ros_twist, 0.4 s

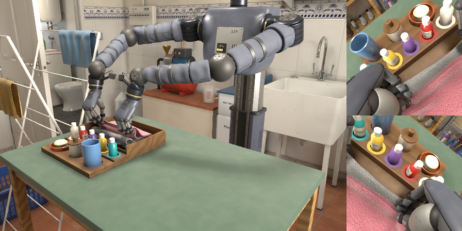R 505 -388 84, -34 11 -93, 94 11 -33, 0, tips 16 43 123, 23 55 126, 4 55 125, -13 47 122, -28 49 109. L 508 -218 83, -34 -10 -94, -94 13 33, 0, tips 14 -43 123, 21 -55 126, 2 -55 126, -13 -47 122, -27 -49 109. Base. Camera 1237 634 507, -73 -61 -32, -64 77 -1

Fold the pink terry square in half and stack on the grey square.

right_twist: {linear: {x: 0.017, y: 0.000, z: -0.021}, angular: {x: 0.00, y: 0.06, z: 0.00}}
right_gripper: {position: 0.000}
right_thumb: {thumb_x: 0.000, thumb_y: 0.000, thumb_z: 0.000}
right_index: {index_x: 0.000, index_y: 0.000, index_z: 0.000}
right_middle: {middle_x: 0.000, middle_y: 0.000, middle_z: 0.000}
right_ring: {ring_x: 0.000, ring_y: 0.000, ring_z: 0.000}
right_little: {little_x: 0.000, little_y: 0.000, little_z: 0.000}
left_twist: {linear: {x: 0.018, y: 0.001, z: -0.021}, angular: {x: 0.00, y: 0.06, z: -0.02}}
left_gripper: {position: 0.000}
left_thumb: {thumb_x: 0.000, thumb_y: 0.000, thumb_z: 0.000}
left_index: {index_x: 0.000, index_y: 0.000, index_z: 0.000}
left_middle: {middle_x: 0.000, middle_y: 0.000, middle_z: 0.000}
left_ring: {ring_x: 0.000, ring_y: 0.000, ring_z: 0.000}
left_little: {little_x: 0.000, little_y: 0.000, little_z: 0.000}
cmd_vel: {linear: {x: 0.000, y: 0.000}, angular: {z: 0.000}}
